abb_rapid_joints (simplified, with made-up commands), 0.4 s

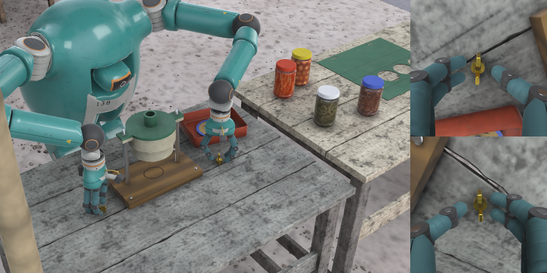R joints 99 85 -89 120 87 -69 117, 430 -286 25, 0 -1 -100, 51 -86 0, 29, tips 0 -24 145, 12 23 147, -12 23 147. L joints 105 53 -85 98 89 -76 117, 512 116 27, 0 0 -100, -66 -75 0, 32, tips 0 25 146, 12 -23 147, -12 -25 147. Torso joints 396. Base. Camera 1465 -918 1110, -57 58 -58, 71 71 1
T_ROB_R: MoveAbsJ [99.1,85.2,-89.1,120.5,86.8,-68.7,117.4], v10, fine, tool0;
T_ROB_R: g_MoveTo 29.1;
T_ROB_R: Set_thumb [0.0,-23.6,145.4];
T_ROB_R: Set_index [11.5,22.7,146.7];
T_ROB_R: Set_middle [-11.5,22.5,146.6];
T_ROB_L: MoveAbsJ [105.2,53.3,-85.1,98.0,88.7,-76.2,116.6], v10, fine, tool0;
T_ROB_L: g_MoveTo 32.4;
T_ROB_L: Set_thumb [0.0,25.3,145.5];
T_ROB_L: Set_index [11.5,-23.5,147.1];
T_ROB_L: Set_middle [-11.5,-24.9,146.6];
Set_torso [395.8];
Set_base [0.0,0.0,0.0];

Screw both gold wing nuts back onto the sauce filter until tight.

T_ROB_R: MoveAbsJ [98.0,84.6,-89.5,119.9,85.7,-67.7,117.3], v30, fine, tool0;
T_ROB_R: g_MoveTo 14.1;
T_ROB_R: Set_thumb [0.0,-15.5,145.3];
T_ROB_R: Set_index [11.5,14.9,146.6];
T_ROB_R: Set_middle [-11.5,14.5,146.6];
T_ROB_L: MoveAbsJ [104.4,52.8,-85.5,97.6,87.8,-75.4,116.7], v30, fine, tool0;
T_ROB_L: g_MoveTo 16.5;
T_ROB_L: Set_thumb [0.0,17.1,145.5];
T_ROB_L: Set_index [11.5,-13.8,147.1];
T_ROB_L: Set_middle [-11.5,-16.9,146.6];
